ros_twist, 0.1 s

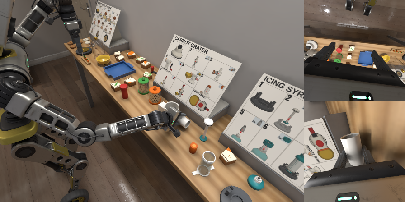R 673 -455 896, 81 12 -57, -57 -9 -82, 45. L 342 -2 1195, 0 0 -100, 0 100 0, 110. Base. Camera 238 -893 1558, 38 64 -67, 86 -51 0

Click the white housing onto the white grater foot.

right_twist: {linear: {x: -0.003, y: -0.003, z: 0.106}, angular: {x: -0.26, y: -0.06, z: 0.00}}
right_gripper: {position: 0.035}
left_twist: {linear: {x: 0.000, y: 0.000, z: 0.000}, angular: {x: 0.00, y: 0.00, z: 0.00}}
left_gripper: {position: 0.110}
cmd_vel: {linear: {x: 0.000, y: 0.000}, angular: {z: 0.00}}
